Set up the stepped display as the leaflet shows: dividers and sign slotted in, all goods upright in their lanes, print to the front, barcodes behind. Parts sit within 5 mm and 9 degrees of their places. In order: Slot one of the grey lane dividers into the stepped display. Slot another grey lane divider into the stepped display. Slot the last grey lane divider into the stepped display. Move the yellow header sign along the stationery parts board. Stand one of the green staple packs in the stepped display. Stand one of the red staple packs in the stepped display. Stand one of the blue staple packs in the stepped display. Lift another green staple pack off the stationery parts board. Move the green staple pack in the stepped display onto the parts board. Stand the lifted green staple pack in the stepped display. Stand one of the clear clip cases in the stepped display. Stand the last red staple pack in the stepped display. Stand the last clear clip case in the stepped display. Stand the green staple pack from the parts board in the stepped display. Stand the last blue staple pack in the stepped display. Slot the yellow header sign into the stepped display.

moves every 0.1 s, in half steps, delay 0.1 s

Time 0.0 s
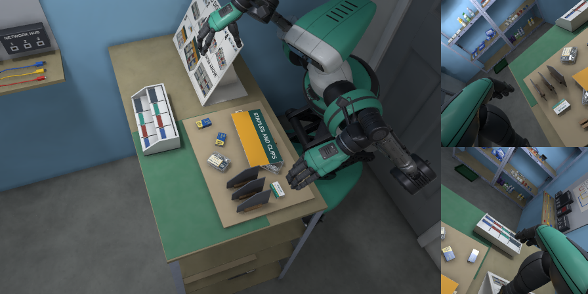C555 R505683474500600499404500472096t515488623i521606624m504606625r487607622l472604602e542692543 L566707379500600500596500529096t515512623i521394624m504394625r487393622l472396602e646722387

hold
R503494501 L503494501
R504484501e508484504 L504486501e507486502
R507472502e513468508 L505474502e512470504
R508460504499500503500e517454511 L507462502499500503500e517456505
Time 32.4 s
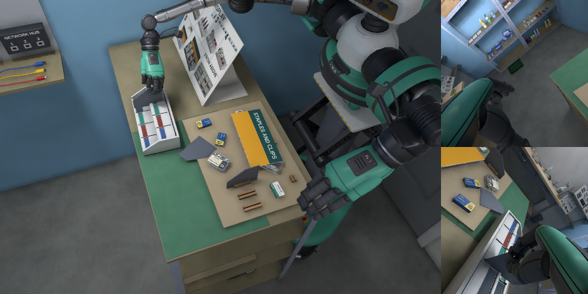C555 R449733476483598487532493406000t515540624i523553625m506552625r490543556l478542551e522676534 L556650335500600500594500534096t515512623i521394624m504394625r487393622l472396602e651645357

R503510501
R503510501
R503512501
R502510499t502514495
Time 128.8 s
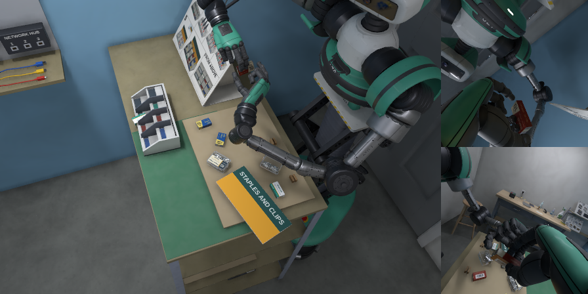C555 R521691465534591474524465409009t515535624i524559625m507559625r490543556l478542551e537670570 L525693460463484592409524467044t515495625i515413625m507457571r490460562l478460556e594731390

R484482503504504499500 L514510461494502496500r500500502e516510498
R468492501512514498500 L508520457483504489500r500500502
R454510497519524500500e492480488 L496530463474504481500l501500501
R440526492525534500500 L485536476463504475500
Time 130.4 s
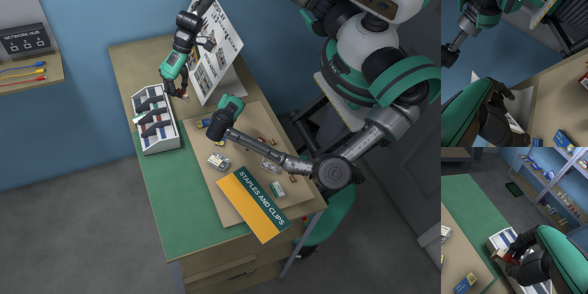C555 R471717459515599498425510434009t515535624i524559625m507559625r490543556l478542551e528657548 L512729445485589544446530422044t515494625i515413626m507456574r490460566l478461559e580709380

R432544488505548515500 L475546494456470477500
R437546489505542515500 L475546494458470479500
R447546489503534514500 L476542493462472484500
R464538494501522508500 L482534496471476489500
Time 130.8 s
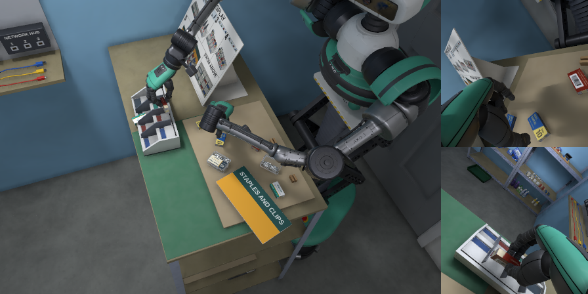C555 R456726456505600499408504462009t515535624i524559625m507559625r490543556l478542551e525656536 L507740442496599512468510406044t515494625i515413626m507456574r490460566l478461559e574704384

R480526498 L489520500481484494500
R493512498501502502500 L496508499
L500502500497498499500
hold
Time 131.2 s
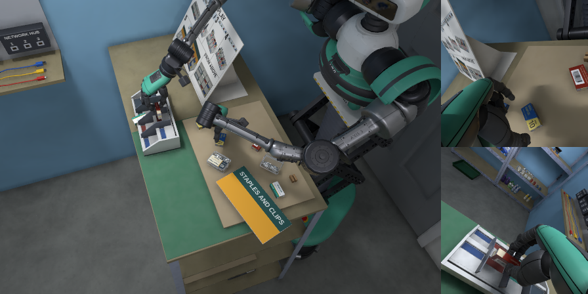C555 R452731456502600499405502468009t515535624i524559625m507559625r490543556l478542551e524659531 L505744442500600500477500403044t515494625i515413626m507456574r490460566l478461559e572702387

hold
R501504502499502503500 L501510502
R499510504499504503500 L501522504
R499518503 L501530504
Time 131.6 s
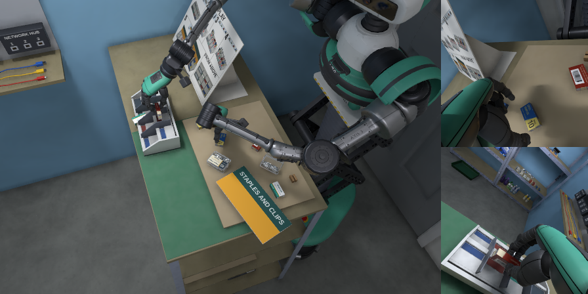C555 R452732456501600499405501469009t515535624i524559625m507559625r490543556l478542551e524659531 L505746442500600500477500403044t515494625i515413626m507456574r490460566l478461559e572702387

R500524500 L501530502
R500528500e494524502 L501528502e503508503
R500530500 L501524502501502502500
R501528502 L500520500
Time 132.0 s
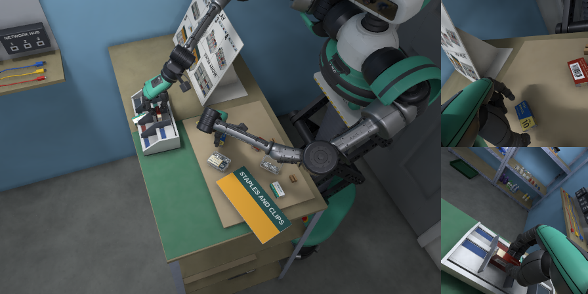C555 R452737456501600499405501470009t515535624i524559625m507559625r490543556l478542551e523661530 L505752442500600500477500403044t515494625i515413626m507456574r490460566l478461559e572705388

R502524499 L502520499500500500500
R502518499 L502516499
R500512500 L500510500
L500504500
